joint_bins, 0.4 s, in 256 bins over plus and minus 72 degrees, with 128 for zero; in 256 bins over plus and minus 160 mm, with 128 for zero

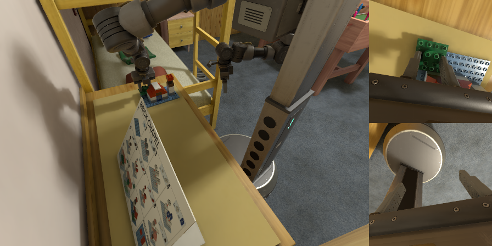R joints -2 -4 -53 97 -9 -110 20, 231 16 20, -12 -14 -98, 67 -74 3, 110. L joints 54 61 -92 97 -41 -24 -79, 464 419 60, 27 -6 -96, -23 -97 0, 38. Torso joints 856. Base. Camera -339 788 665, 54 -43 -72, -64 -77 -1

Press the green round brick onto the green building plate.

128 128 128 128 128 128 128 255 131 132 130 136 122 127 133 115 128 128 128 128
